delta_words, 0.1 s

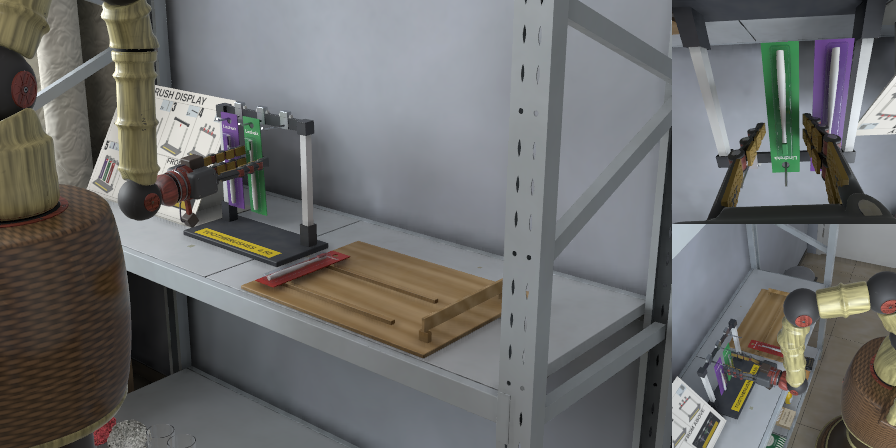R -190 527 1965, 69 -7 72, -72 0 69, 60. Base. Camera 707, -1 32 95, 100 2 0

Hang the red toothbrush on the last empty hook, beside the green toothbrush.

R tipaway 0 B500500500
